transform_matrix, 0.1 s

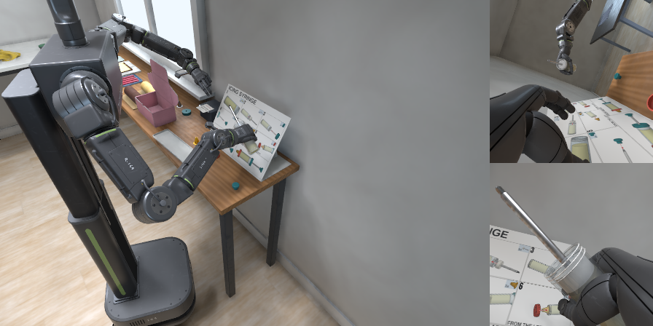R 536 -41 1095, 32 56 -76, 90 7 44, 0, tips 13 30 102, 17 47 103, 4 35 98, -10 41 101, -23 55 91. L 452 332 1111, 45 -28 -85, -7 94 -35, 65, tips 12 0 105, 20 -78 105, 5 -78 105, -9 -34 55, -18 -33 50. Base. Camera 283 -918 1725, 21 74 -64, 96 -27 0
right matrix: -0.303 0.896 0.324 0.536 0.823 0.075 0.564 -0.041 0.481 0.437 -0.760 1.095; gripper: 0.000; thumb: 0.013 0.030 0.102; index: 0.017 0.047 0.103; middle: 0.004 0.035 0.098; ring: -0.010 0.041 0.101; little: -0.023 0.055 0.091
left matrix: -0.888 -0.066 0.454 0.452 -0.213 0.936 -0.280 0.332 -0.407 -0.345 -0.846 1.111; gripper: 0.065; thumb: 0.012 0.000 0.105; index: 0.020 -0.078 0.105; middle: 0.005 -0.078 0.105; ring: -0.009 -0.034 0.055; little: -0.018 -0.033 0.050
base: 0.000 0.000 0.000

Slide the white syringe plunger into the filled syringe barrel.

right matrix: -0.303 0.896 0.323 0.535 0.823 0.076 0.562 -0.041 0.480 0.437 -0.761 1.095; thumb: 0.013 0.051 0.094; index: 0.017 0.037 0.100; middle: 0.004 0.034 0.097; ring: -0.010 0.038 0.099; little: -0.023 0.054 0.091
left matrix: -0.816 0.186 0.547 0.452 0.112 0.980 -0.166 0.379 -0.567 -0.075 -0.820 1.095; little: -0.018 -0.033 0.049
